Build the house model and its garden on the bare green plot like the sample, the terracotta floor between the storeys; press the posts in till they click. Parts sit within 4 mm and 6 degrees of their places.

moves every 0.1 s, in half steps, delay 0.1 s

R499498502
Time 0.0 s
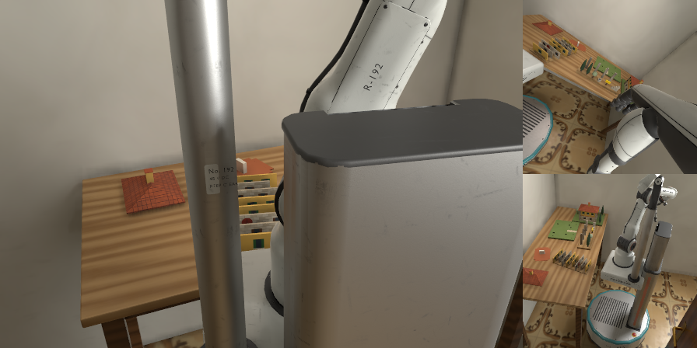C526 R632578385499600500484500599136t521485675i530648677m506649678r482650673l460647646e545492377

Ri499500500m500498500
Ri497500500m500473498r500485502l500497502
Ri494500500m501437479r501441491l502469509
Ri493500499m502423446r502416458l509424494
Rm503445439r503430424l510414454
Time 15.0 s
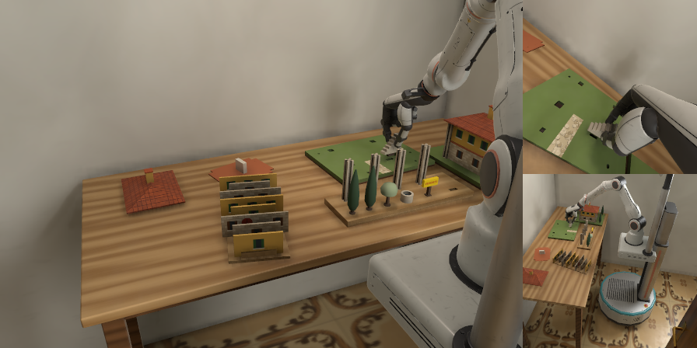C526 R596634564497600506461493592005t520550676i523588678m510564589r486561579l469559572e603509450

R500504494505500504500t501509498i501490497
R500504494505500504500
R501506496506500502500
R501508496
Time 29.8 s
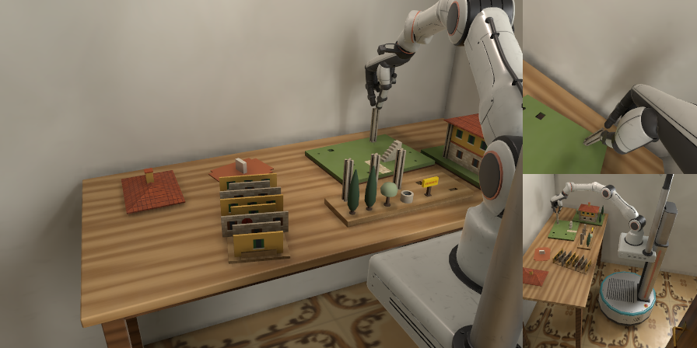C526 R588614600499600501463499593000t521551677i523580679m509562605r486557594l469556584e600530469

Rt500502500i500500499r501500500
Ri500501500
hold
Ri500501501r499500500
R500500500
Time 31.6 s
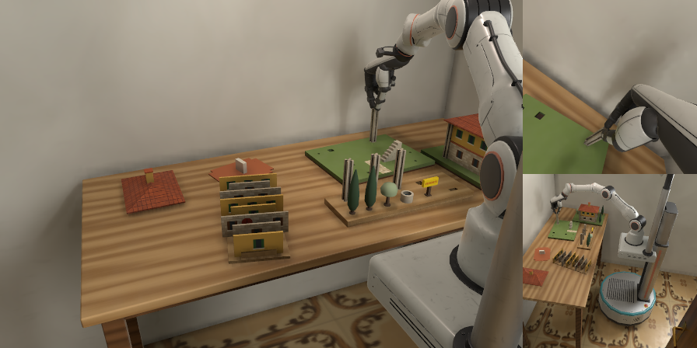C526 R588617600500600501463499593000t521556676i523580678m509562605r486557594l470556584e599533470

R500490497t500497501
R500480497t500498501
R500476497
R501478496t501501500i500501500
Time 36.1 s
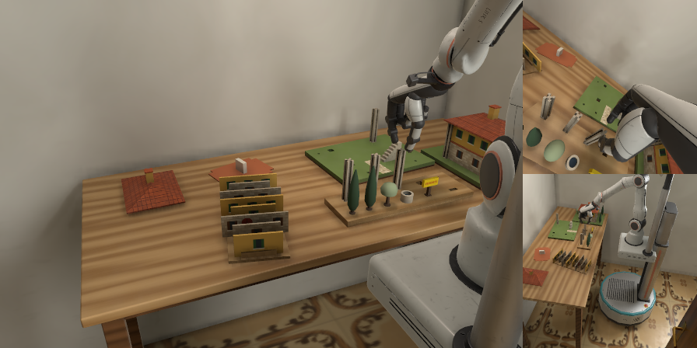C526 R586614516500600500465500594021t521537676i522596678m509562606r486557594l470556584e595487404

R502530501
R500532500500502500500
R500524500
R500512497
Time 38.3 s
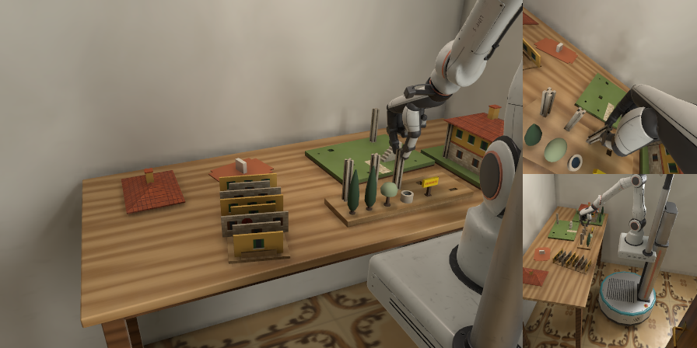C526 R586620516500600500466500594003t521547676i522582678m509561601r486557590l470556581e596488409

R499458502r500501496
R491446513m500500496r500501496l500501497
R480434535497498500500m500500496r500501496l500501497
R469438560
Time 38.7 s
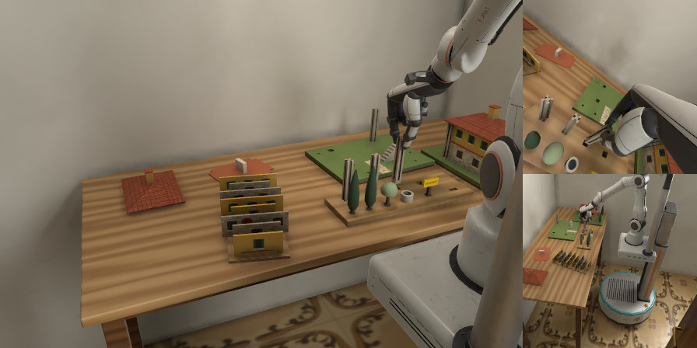C526 R585612517500600500466500594003t522547676i523582678m509562596r486557586l470557577e595487404

R461460578497498500500m500500496r500501496l500501497
R453480587
R449490591502498501500m500501497r500502498l500501498
R448494590
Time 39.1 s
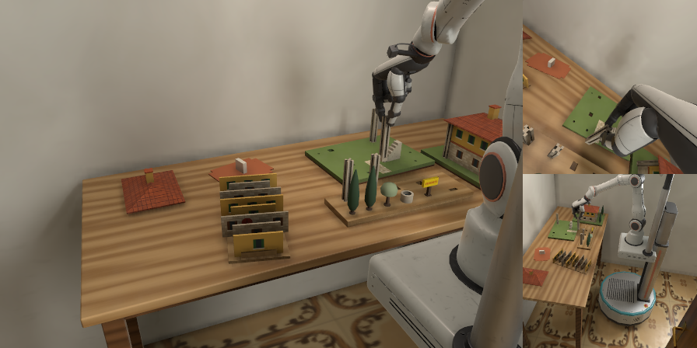C526 R577602533500600497465503594003t522547676i522582678m509562592r486558581l469559573e594489414

R449496588504496501500m500502498r499502499
R451496590
R451498590504498501500
R448498590504498501500
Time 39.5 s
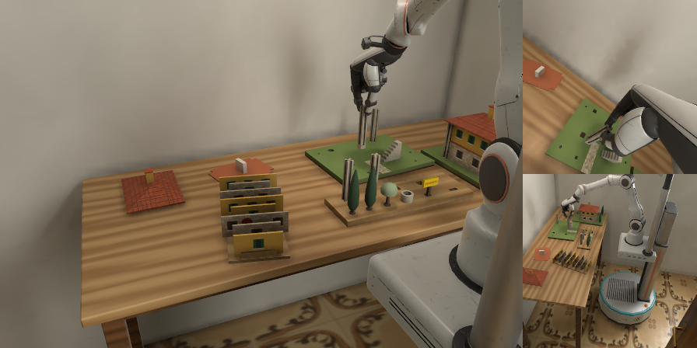C526 R566602554501600498463502593004t522547676i522582678m509564590r486560580l469559573e591496431

R449498588504498501500
R450506587
R454524582506498502500
R466540563
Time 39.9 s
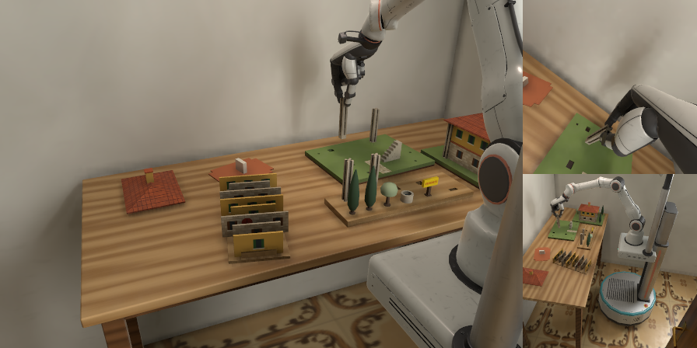C526 R555602573501600498462502592004t522547676i522582678m509564589r486560580l469559573e586507448

R481550537503498503500
R492546515
R497534503
R500518497
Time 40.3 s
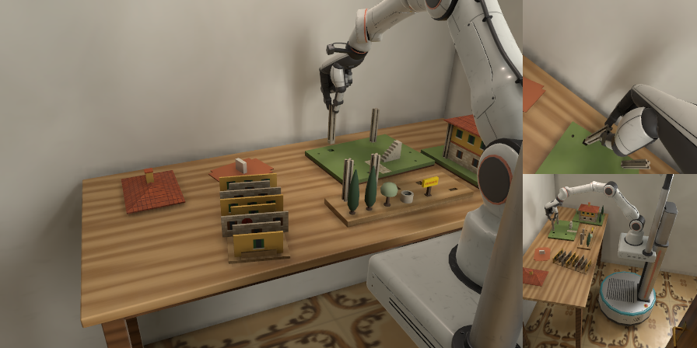C526 R549612583500600498460502592004t522547676i522582678m509564589r486560580l469559573e584517458

hold
R501500498
hold
hold
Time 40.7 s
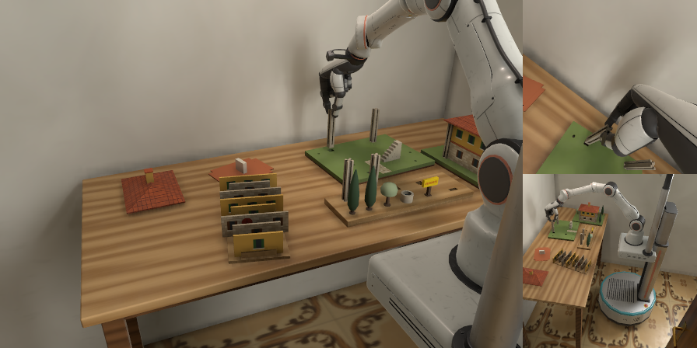C526 R549615583500600499460500592004t522547676i522582678m509564589r486560580l469559572e584517458

hold
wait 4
R501504496501502498500
R502508494
R502510494503500500500
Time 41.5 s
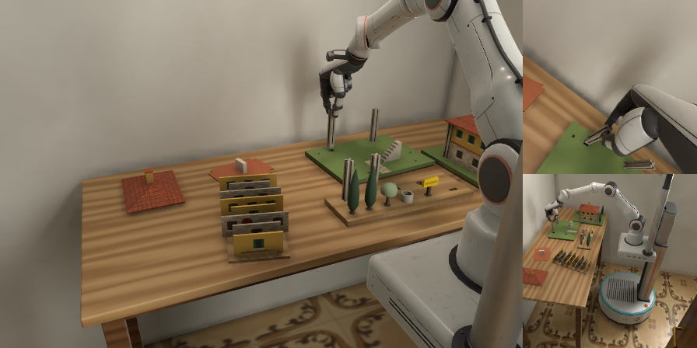C526 R549615583500600500461500592004t522547676i522582678m509564589r486560580l469559573e584517458

R503508497
R501506498
R501506498
R500508497
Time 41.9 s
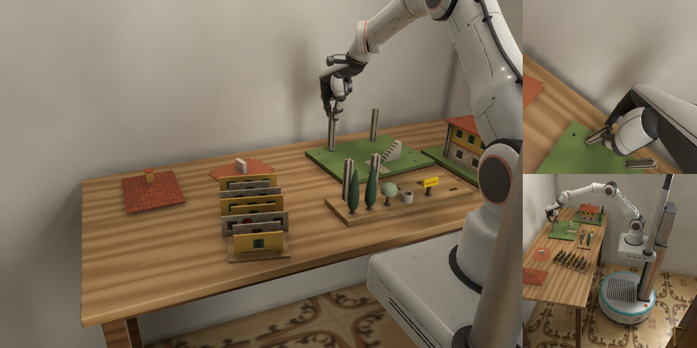C526 R549618583500600501461499592004t522547676i522582678m509564589r486560580l469559573e584517458

R500510497
R500510497
R501510498
hold
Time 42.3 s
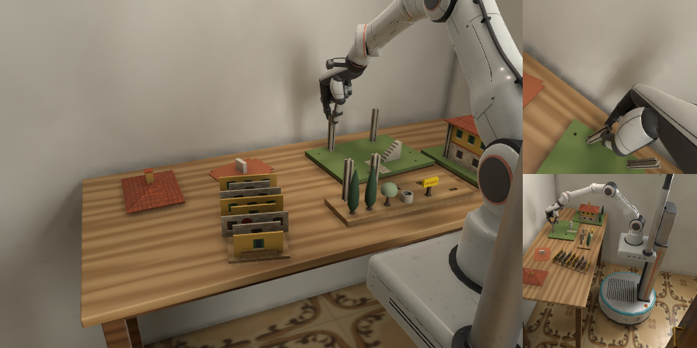C526 R549620583500600501461499592004t522547676i522582678m509564589r486560580l469559573e583517459

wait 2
Rt501505499i501495499r500501499
Rt500502500i500498500
Rt500499500i500501500r500499500
Rt500499500r500499500
Rt500498500i500502500
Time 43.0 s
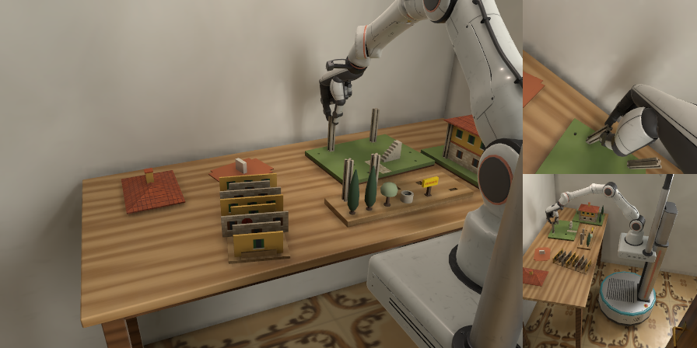C526 R549621583500600501461499592006t521546677i522583678m509564589r486560580l469559572e583518459

Rt500498500i499503500
Rt500497500i499503500
Rt500498500i499504500m500498504r500499502l501498503
Rt501500500m500499505r500499505l500499505
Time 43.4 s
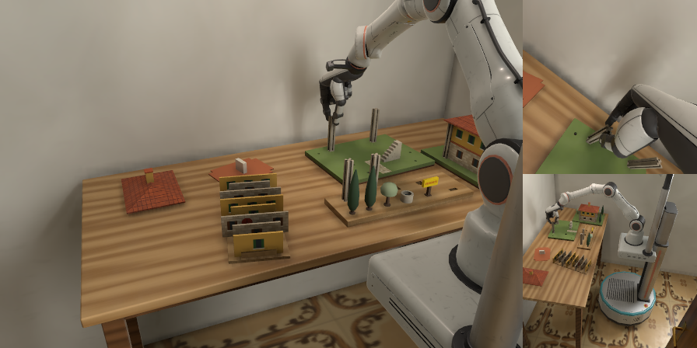C526 R549621583500600501461499592010t521544677i522586678m509564589r486560580l469559572e583518459

Rt500501500m499498511r500499505l501496505
Ri500501500m499500507r500499509l501498507
Rm500500504r500499507l500500505
R501496498m500500503r500499506l500501504
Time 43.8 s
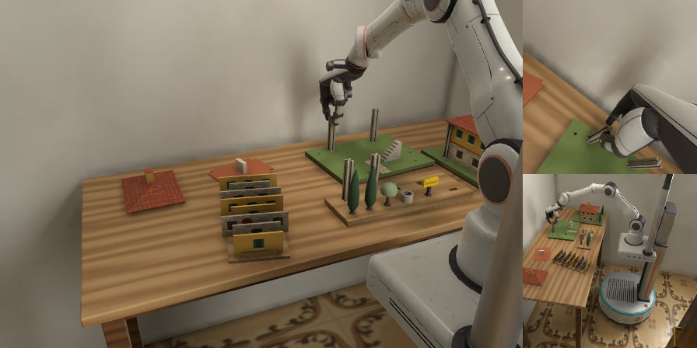C526 R549621583500600501461499592010t521544677i522589678m509562599r486558588l469555580e583518459

R501482498m500500503r500500503l501500503
R500470497m500500503r500500502l501500502
R500468497m500500503l501499502
R500478497m500500503r500500501
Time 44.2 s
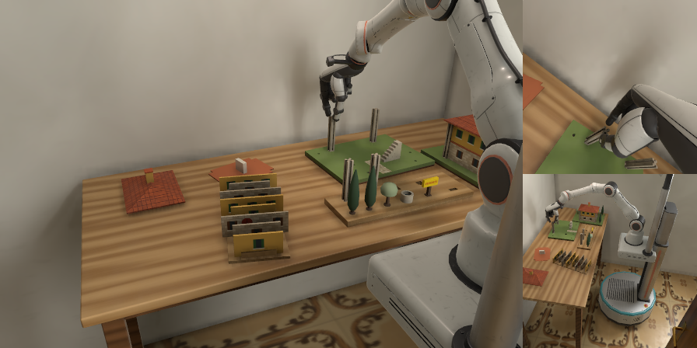C526 R549617583500600501461499592010t521544677i522589678m509562602r486557593l470556584e584517458

R501484498
R501490498
R501494498
hold
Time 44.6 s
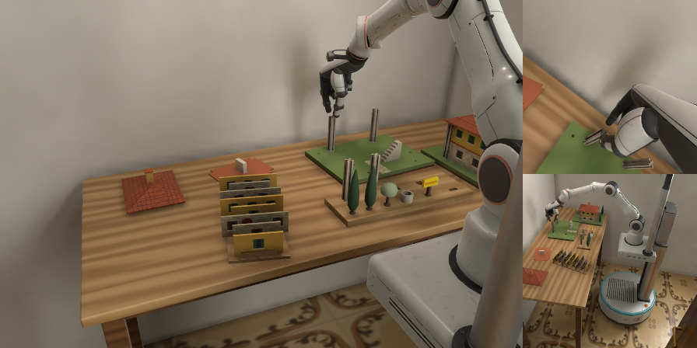C526 R549614583500600501461499592010t521544677i522589678m509562605r486557594l470555585e584516457

hold
Rt500505500i501494500
hold
Rt500505500i500494500
Rt500505500i500494500
Rt500504500
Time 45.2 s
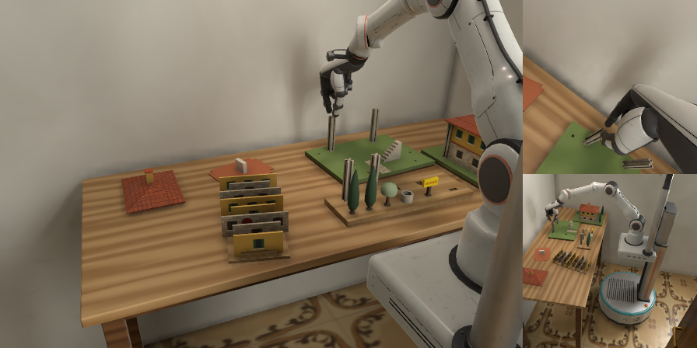C526 R549614583500600501461499592002t522549677i523583679m509562605r486557594l470555585e584516457

Rt500502500i500498500
Rt500506498i501493497m500500499r500500499l500500499
Rt500502500i500499500m500500501r499500500l501500500
Ri500501500l501500500
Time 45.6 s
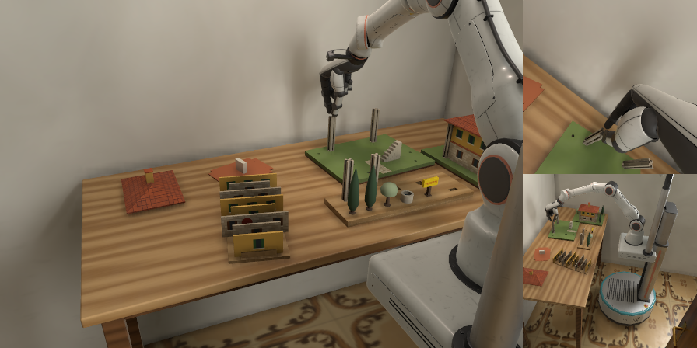C526 R549614583500600501461499592000t522553676i523578678m509562605r486557594l470555585e584516457

Rl500500501
R500498500
R500502500498500499500
R500506500r501500500l501500500
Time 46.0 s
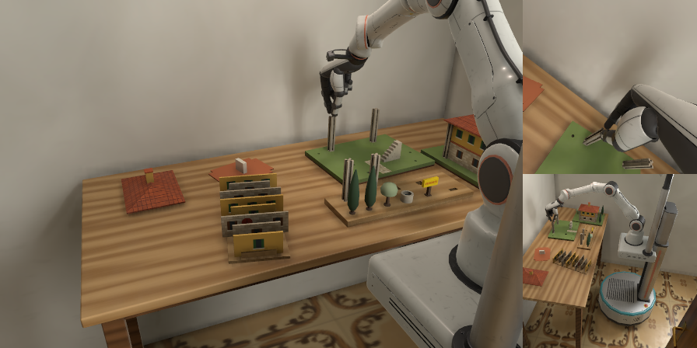C526 R549614583500600501461499592000t522554677i523579678m509562606r485557594l469555585e584516457

R498510499
R500514497
R500518497
R503522497499500502500
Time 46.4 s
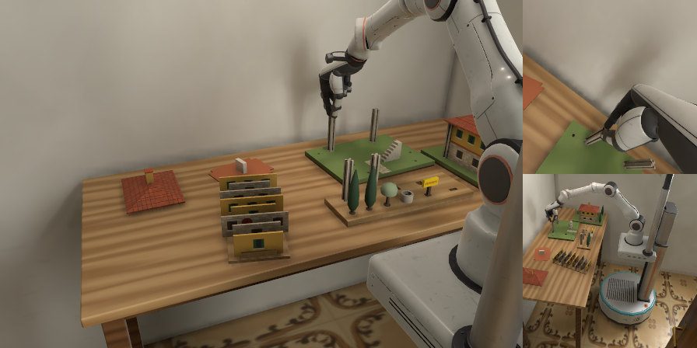C526 R549616583501600500461500592000t522555676i523579678m509562606r486557594l470555585e583517458

R501528496
R501530496
R501530496t500498501
hold
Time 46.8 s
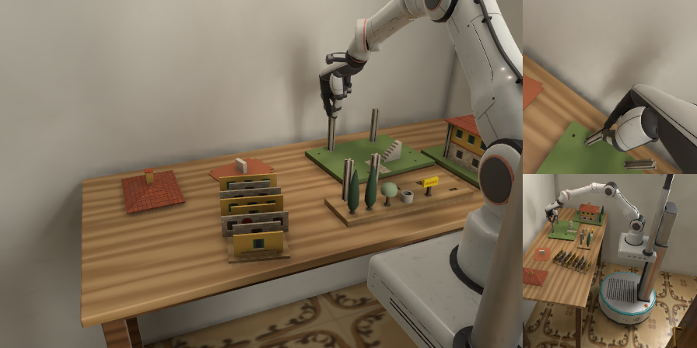C526 R549617583500600500461500592000t521556676i523579678m509562606r486557594l470555585e583517459

Rt500497501
hold
R501520496
R501502496t500496501
R500488497
R501478498
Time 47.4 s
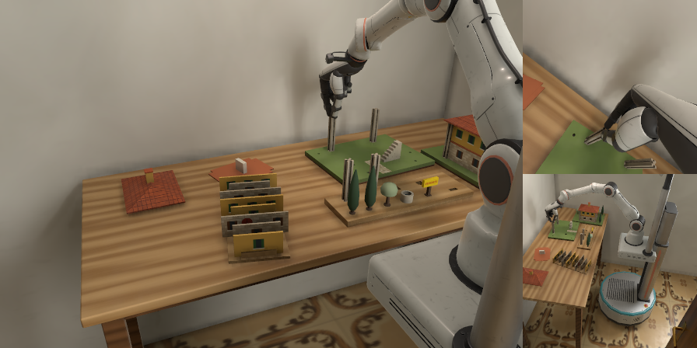C526 R549616583501600499461501592000t521554676i523579678m509562606r486557594l470555585e583517459

R500474497
R501480496t500501500
R501490498t500502500
hold
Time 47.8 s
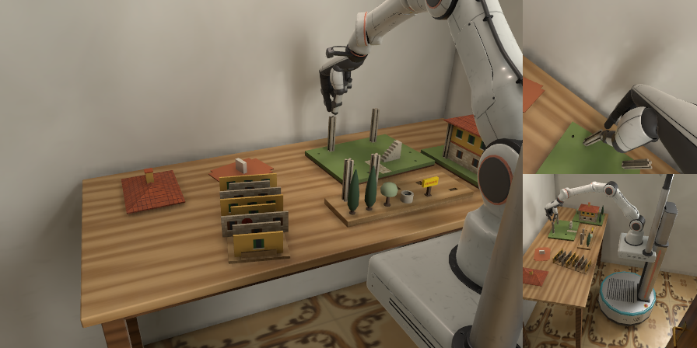C526 R549612583500600500461500592000t521552677i523579678m509562606r486557594l470555585e584516457

hold
hold
R511490481t500494500i499506500
R526480461t500489500i498511500
R543468442500502500500t500484500i498516500
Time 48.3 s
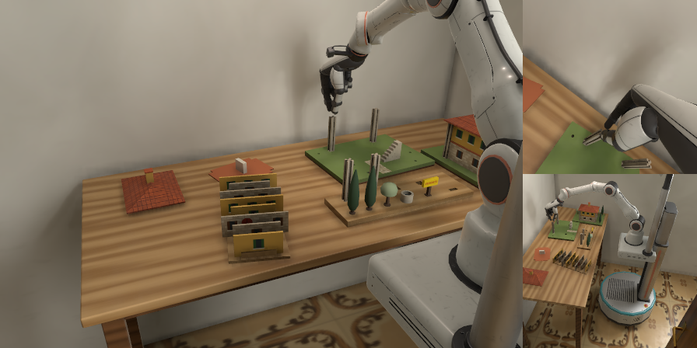C526 R550612582500600500461501592000t521553677i523580678m509562606r486557594l470555585e584515456

R552464429500502500500i499512500
R556460421
R557460417
R558462415497502500500
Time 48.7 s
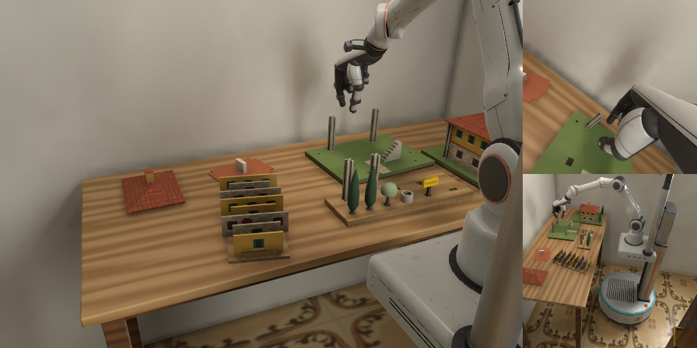C526 R560604568500600501462499592019t521538677i521595678m509562606r486557594l470555585e589502442

R558464415
R560462417
R560462417496502499500
R558466415
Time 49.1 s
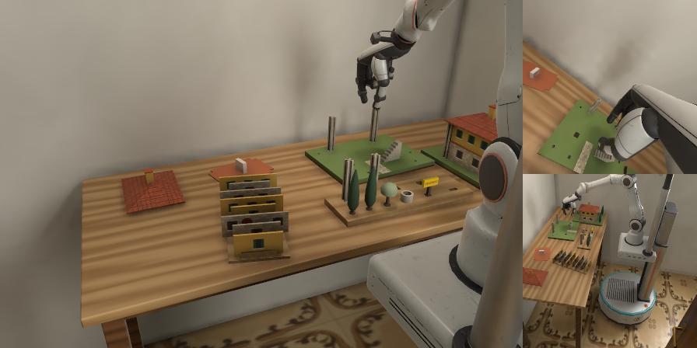C526 R573596550500600502463498593020t521537677i521596678m509562606r486557594l470555585e593493424

R558466415
R560468417
R561470415496502499500
R561474415
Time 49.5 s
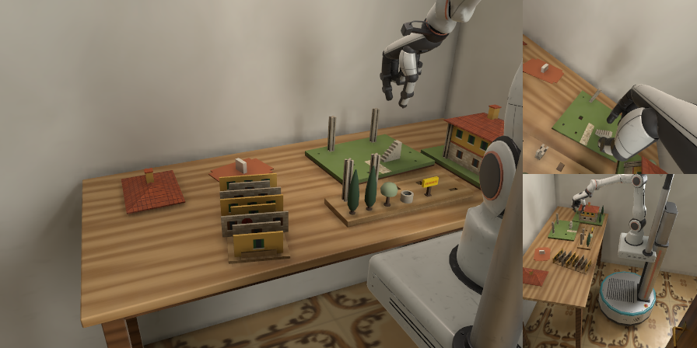C526 R586589532500600502464498593020t521537677i521596678m509562606r486557594l470555585e595488405

R559478414
R556488421
R548500433497500497500
R534514455
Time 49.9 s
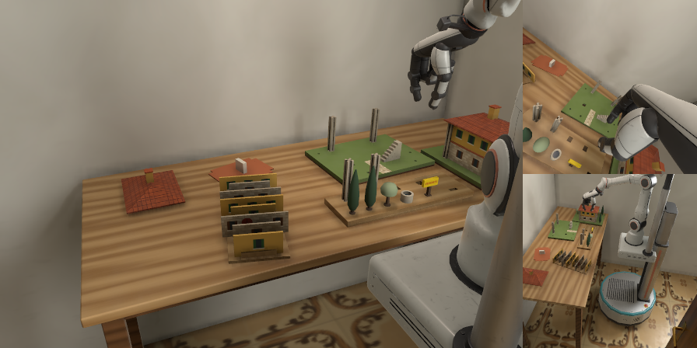C526 R599584514500600502465498594020t521537677i521596678m509562606r486557594l470555585e593487388

R518522476
R508516491497500500500
hold
hold
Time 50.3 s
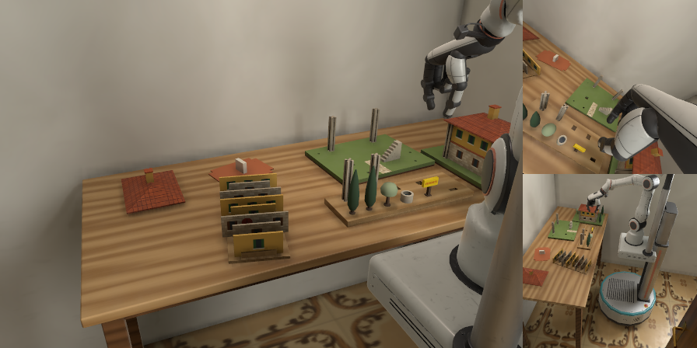C526 R603588507500600501465499594020t521537677i521596678m509562606r486557594l470555585e592487385

hold
R498502499
R500510500e500512500
R500524500e500526500
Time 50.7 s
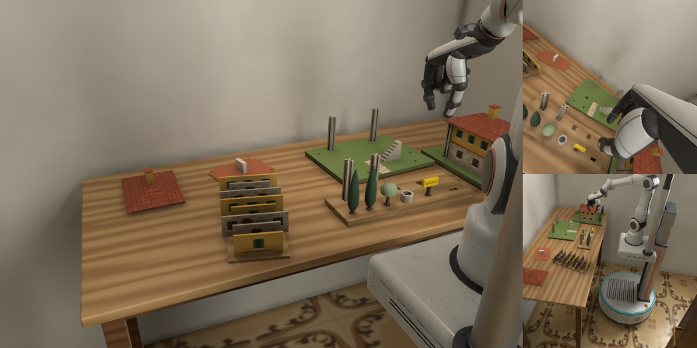C526 R603588507500600501465499594020t521537677i521596678m509562606r486557594l470555585e592487385

R500536500e500538500
R500546500e500542503
R501552498e502542504
R501548498e500540503
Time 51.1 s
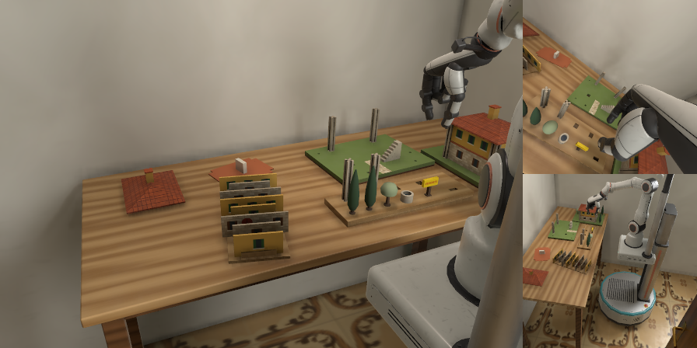C526 R603596507500600501465499594020t521537677i521596678m509562606r486557594l470555585e592494385

R500538500e500540500
R498536499e498540499
R500538497e500540500
R501540498e500538500
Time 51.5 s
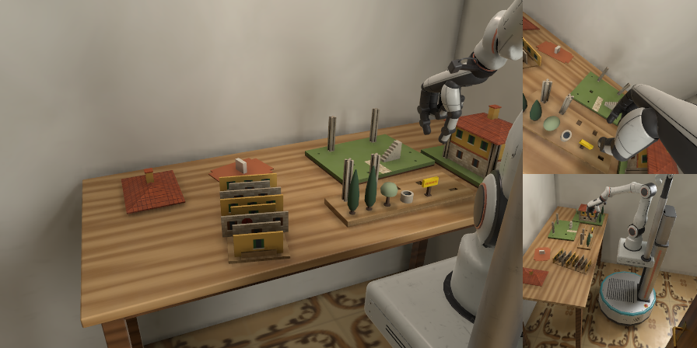C526 R603606507500600501465499594020t521537677i521596678m509562606r486557594l470555585e592503386

R500538500e500540500
R500538500e500540500
R500536500e500540500
R501538498e500540500
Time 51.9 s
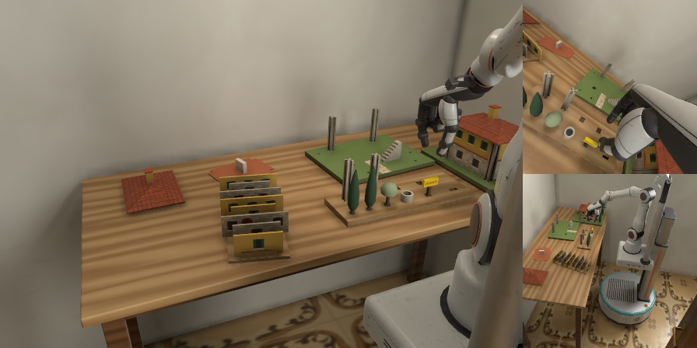C526 R603614507500600501465499594020t521537677i521596678m509562606r486557594l470555585e592512386

R501538498e500540500
R500538500e500540500
R500532500e500540497
R498524499e498538496
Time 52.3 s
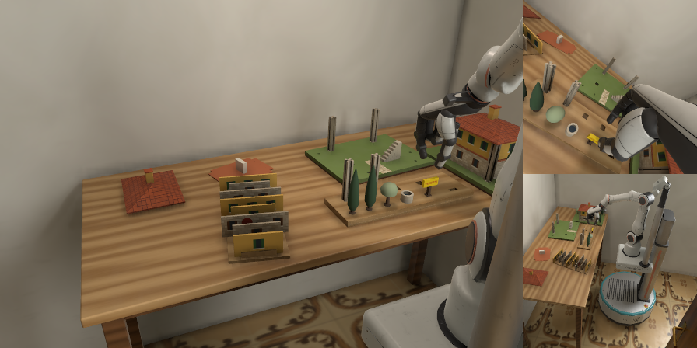C526 R604623507500600501465499594020t521537677i521596678m509562606r486557594l470555585e592521386

R498512499e498524496
R500502500
hold
hold
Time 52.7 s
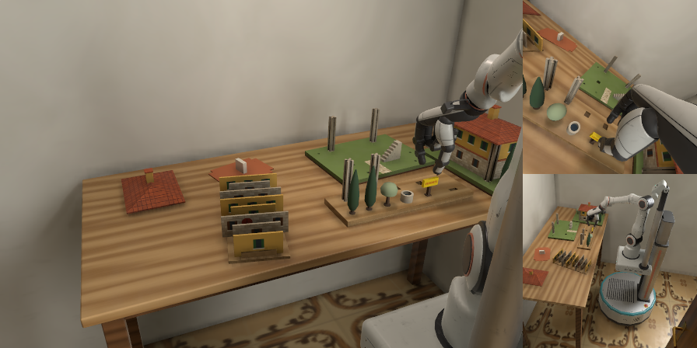C526 R603626507500600501465499594020t521537677i521596678m509562606r486557594l470555585e592526385

hold
R505516494t500503500i500499500
R508534491497498500500t500507500i500496500
R507542492i500496500
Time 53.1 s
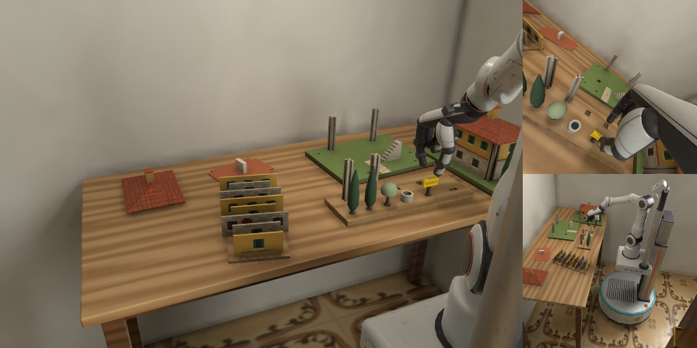C526 R604629506500600500465500594019t521538677i522595678m509562606r486557594l470555585e592526385

R503540497t500505500i500495500
R501534498i500495500
R501524498t501508498i501492498m500500498r500500498l500500499
R501512498t500501500i500498500m499500500r499500500l500500499
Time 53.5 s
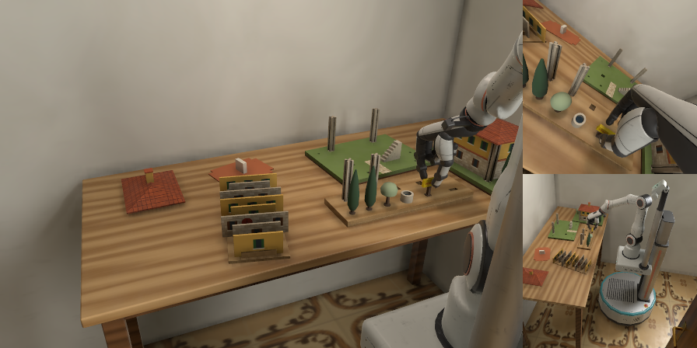C526 R605637506500600499464501593009t521545677i522589678m509562606r486557594l470555585e593525389

Rt500499500l500500499
Rr500500501l500500501
hold
Rt500503500i500497500
Rt500505500i500495500
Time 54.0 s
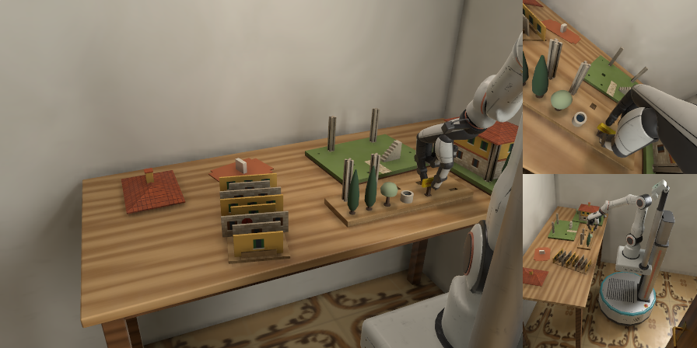C526 R605638506500600499465501593008t521545677i522588678m508562605r486557594l470555585e593525390

Rt500505500i500495500
Rt500505500i501495500
Rt500504500i501495500
Rt500504500i501495500
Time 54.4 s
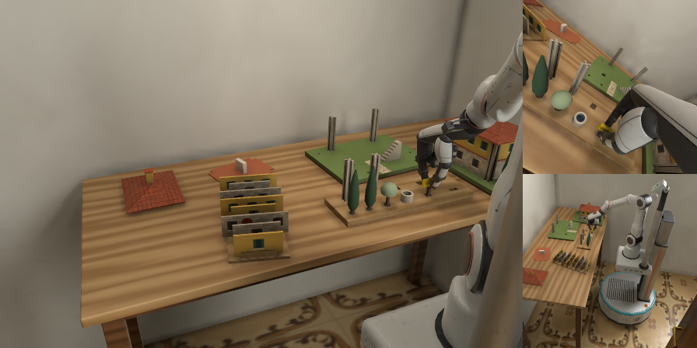C526 R605638506500600499465501593000t522550677i522583678m508562606r486557594l470555585e593525390

Rt499504500i500495500
Rt500501499i500498499
Rt500505498i500495498m500500498r500500498l501500498
Rt501509497i501492497m501499495r500500496l501500496
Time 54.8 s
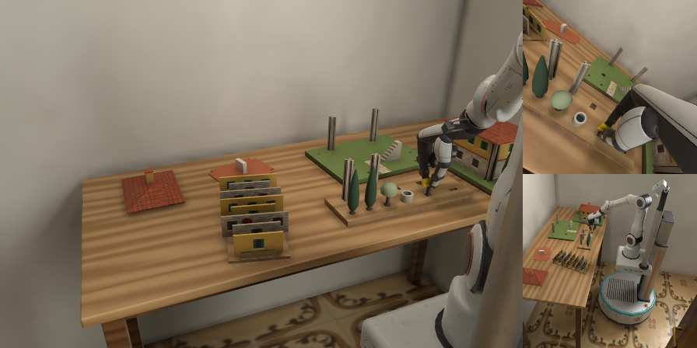C526 R605638506500600499465501593000t521553677i523579679m508562606r486557594l470555585e593525390

R498498499t501510497i501491497r500500496
R498488499m500500495r500500496l501501496
R500476500i501490497m500500495r500500496l501501496
R500466500r500500496
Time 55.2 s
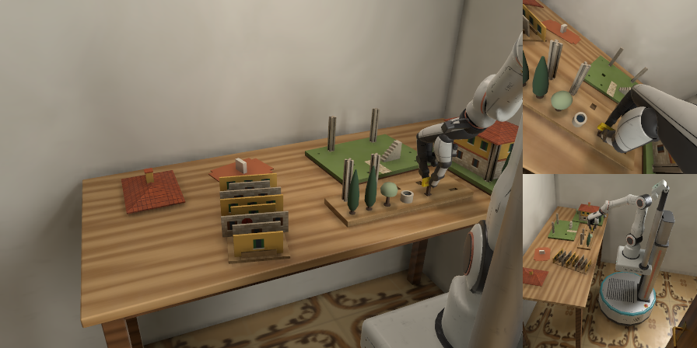C526 R605637505500600499465501594000t521554676i523578678m509561600r486557590l470556581e593525389

R496458505m500500496r500501496l500501497
R484444515m500500496r500501496l500501497
R470436532
R452446551500498500500t501510497m500500496r499501496l500501497
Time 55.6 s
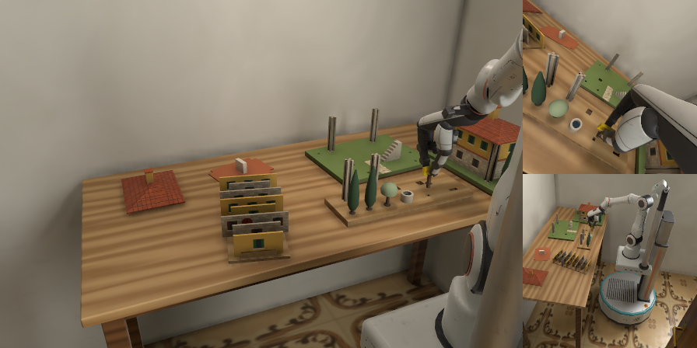C526 R603628507500600500465500594000t521554676i523578678m509562595r487557585l470557576e592526386

R442466563
R435482571502496501500m500501497r499502498l500501498
R434492572502496501500
R434500572m500502498r500502499l500501499
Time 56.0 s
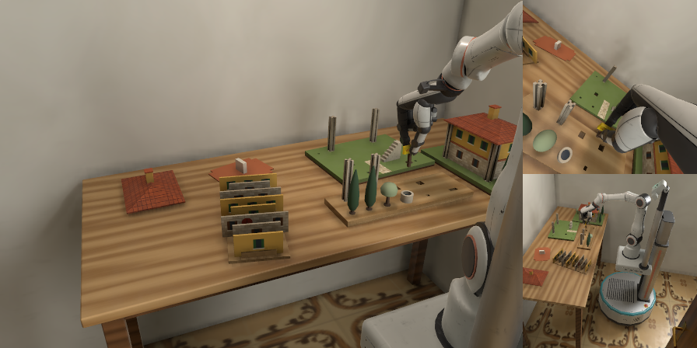C526 R591619520500600499463501593000t521554676i523578678m509562591r486558581l469559573e594525394

R432504571502498501500
R439520564503498503500r500502499
R447538557503498503500
R468548536
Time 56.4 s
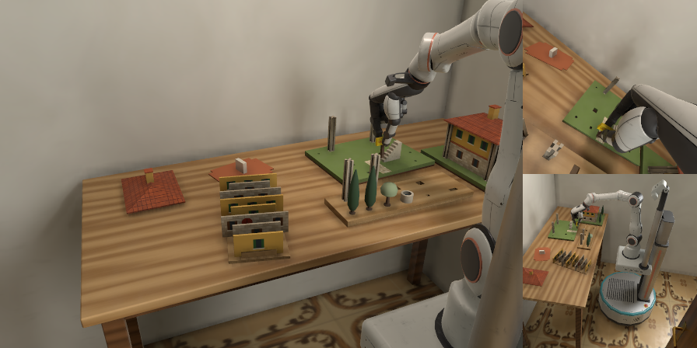C526 R577621536500600498461502592000t521554676i523578678m509564590r486560580l469560572e594527409

R486548517
R496538505504500501500
R500526500
R501512496
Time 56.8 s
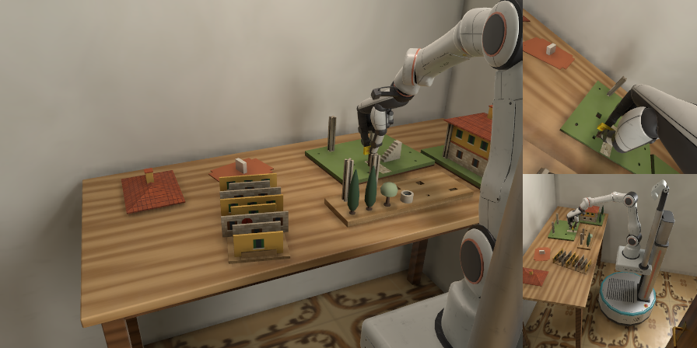C526 R572630541500600499461501592000t521554676i523578678m509564589r486561580l469560572e593529417

hold
R501498498
hold
hold
hold
